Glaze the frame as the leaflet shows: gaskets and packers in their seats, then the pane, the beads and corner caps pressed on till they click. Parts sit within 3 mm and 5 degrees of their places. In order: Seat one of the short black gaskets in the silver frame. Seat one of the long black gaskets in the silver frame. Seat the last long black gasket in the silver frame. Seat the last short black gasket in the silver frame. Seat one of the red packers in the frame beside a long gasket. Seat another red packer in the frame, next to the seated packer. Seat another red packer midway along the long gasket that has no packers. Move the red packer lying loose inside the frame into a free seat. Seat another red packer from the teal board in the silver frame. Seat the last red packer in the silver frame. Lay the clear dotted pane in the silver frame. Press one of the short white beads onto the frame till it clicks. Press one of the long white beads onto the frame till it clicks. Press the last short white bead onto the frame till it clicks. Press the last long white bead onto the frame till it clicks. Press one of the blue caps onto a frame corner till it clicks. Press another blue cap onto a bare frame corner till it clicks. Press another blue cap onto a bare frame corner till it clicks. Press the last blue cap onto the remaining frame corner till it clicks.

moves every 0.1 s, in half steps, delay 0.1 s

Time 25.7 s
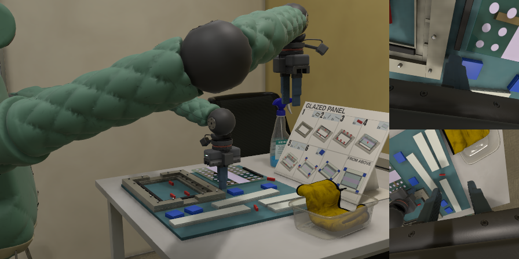C511 R562541544500600500529500404046e505504432 L518615596500600500590500544000e433533686

L492504512e499510503
L486498525
L481498535
L478498538
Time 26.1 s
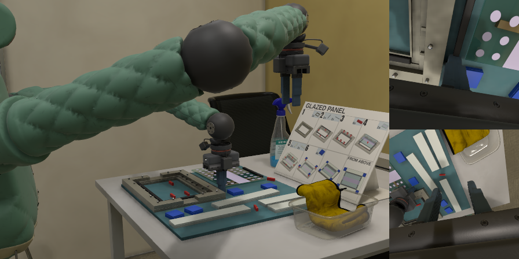C511 R562540544500600500529500404046e505504432 L517618598500600500590500544000e431534687

L478498538
L480498537
L480498537
L481496535e482502513
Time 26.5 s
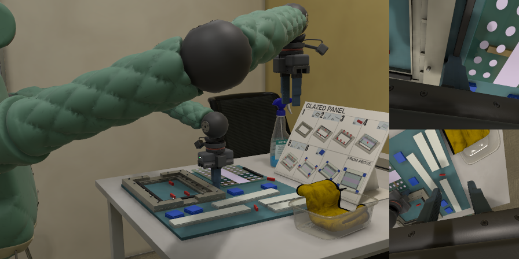C511 R562541544500600500529500404046e505504432 L513618607500600500590500544000e423535694

L482496537
L486486526
L492470512
L493454509500500500536
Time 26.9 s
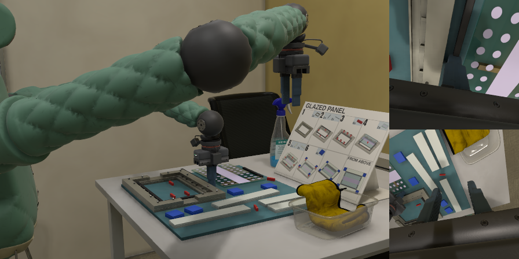C511 R562541544500600500529500404046e505504432 L510617614500600500590500544000e418533697

L485450527
L471460554e458490524
L461478577e442494533
L455492592
